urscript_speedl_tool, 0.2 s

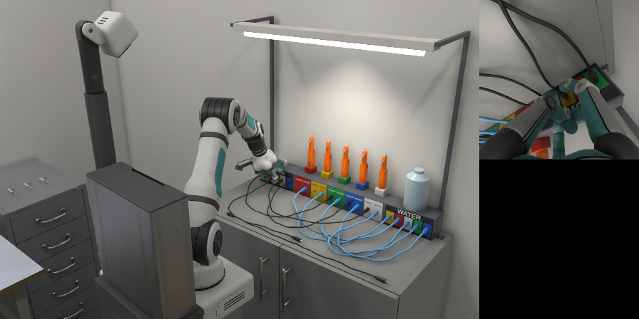R 98 828 1733, 28 91 31, 61 -42 68, 39, tips 0 28 100, 14 -5 146, 16 22 108, -16 22 108, -14 -5 147. Base. Camera 875, -1 39 92, 100 3 0

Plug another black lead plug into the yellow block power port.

speedl(in_tool([-0.008, -0.008, 0.014, -0.13, 0.00, 0.00]), a=5)
rq_move(192)
set_thumb([0.000, 0.000, 0.000])
set_index([0.000, 0.000, 0.000])
set_middle([0.000, 0.000, 0.000])
set_ring([0.000, 0.000, 0.000])
set_little([0.000, 0.000, 0.000])
set_base([0.000, 0.000, 0.00])
